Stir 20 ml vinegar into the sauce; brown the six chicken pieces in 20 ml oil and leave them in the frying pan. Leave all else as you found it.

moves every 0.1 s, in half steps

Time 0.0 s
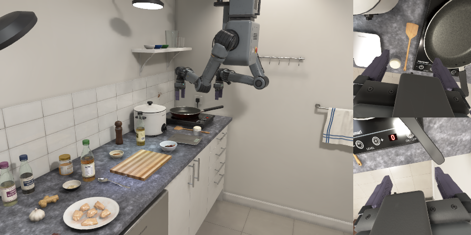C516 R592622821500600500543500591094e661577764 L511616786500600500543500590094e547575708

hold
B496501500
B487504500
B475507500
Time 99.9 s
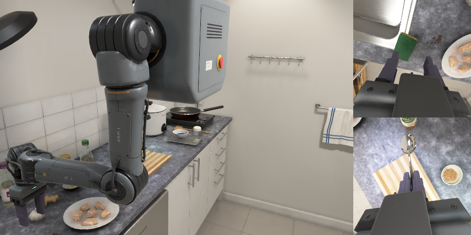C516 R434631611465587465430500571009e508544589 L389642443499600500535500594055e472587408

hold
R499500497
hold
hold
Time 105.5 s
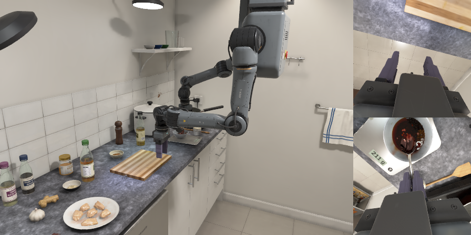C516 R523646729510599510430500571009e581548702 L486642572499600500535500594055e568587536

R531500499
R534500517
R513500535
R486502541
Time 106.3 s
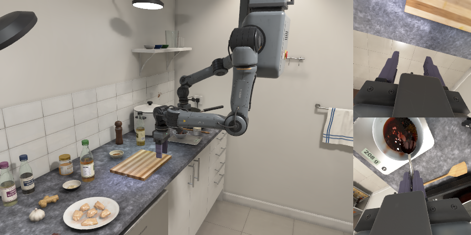C516 R519646734510599509430500571009e572544698 L486642572499600500535500594055e568587536

R504502456
R526500462
R544500483
R547500506
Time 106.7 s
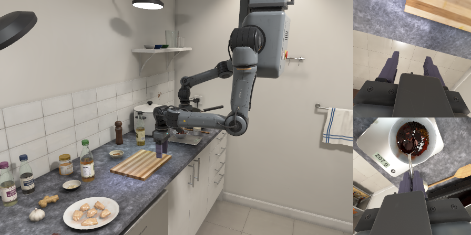C516 R524646727510599510430500571009e583549703 L486642572499600500535500594055e568587536

R533500530
R511500545
R483498543
R463500529
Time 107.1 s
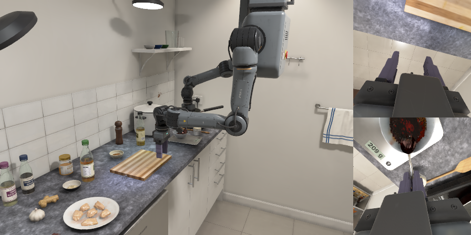C516 R528646734510599509430500571009e583547704 L486642572499600500535500594055e568587536

R454500504
R458498481
R478500462
R501500454
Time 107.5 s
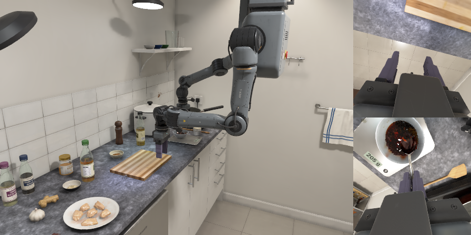C516 R518646731510599510430500571009e573545698 L486642572499600500535500594055e568587536

R528502463
R543500481500500500500
R545500509
R535500531
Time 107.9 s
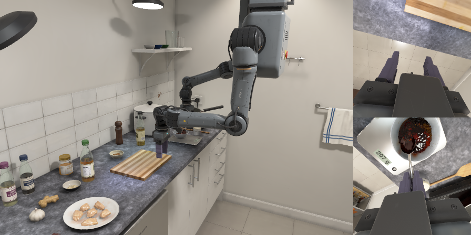C516 R525646727510599510430500571009e586549705 L486642572500600500535500594055e568587536

R509500544
R484500544
R464498528
R453498506
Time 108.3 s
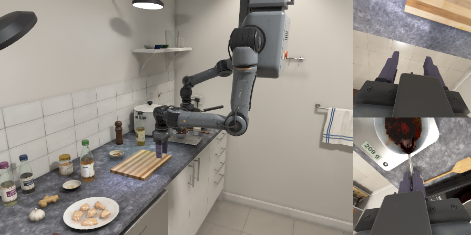C516 R524646736510599509430500571009e579546702 L486642572499600500535500594055e568587536

R459500479
R474500460
R504500456
R526500462
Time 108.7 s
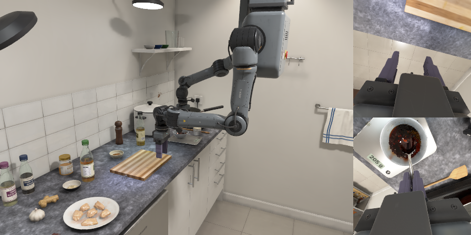C516 R518646730510599510430500571009e576546700 L486642572499600500535500594055e568587536

R546500484
R547500506
R532500532
R511500545
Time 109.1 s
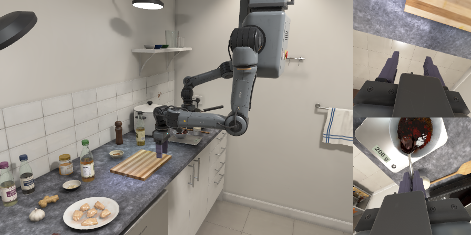C516 R528646730510599510430500571009e587549705 L486642572500600500535500594055e569587536

R484500541
R463500529
R454498504
R458498481
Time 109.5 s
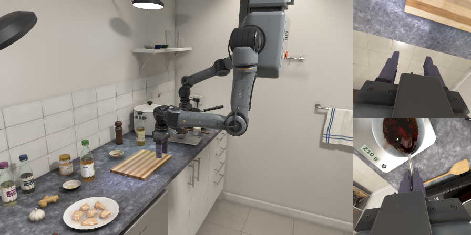C516 R521646735510599509430500571009e575545700 L486642572499600500535500594055e568587536

R478502462
R499500453
R527500465
R546500484
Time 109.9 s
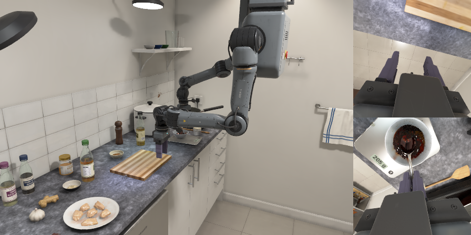C516 R521646727510599510430500571009e579548701 L486642571499600500535500594055e568587536

R546500508
R536500525
R519498522
hold
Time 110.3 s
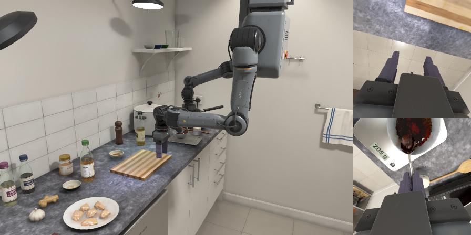C516 R529646730510599510430500571009e588549706 L486642572499600500535500594055e568587536

hold
hold
hold
R490500522
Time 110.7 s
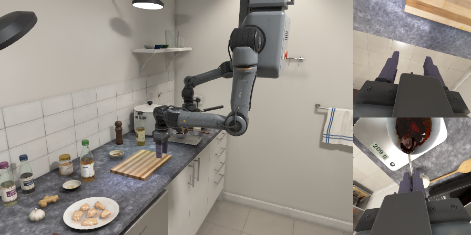C516 R529646730510599510430500571009e588549706 L486642572499600500535500594055e568587536

R478502538
R463500529
R453500506
R459498479
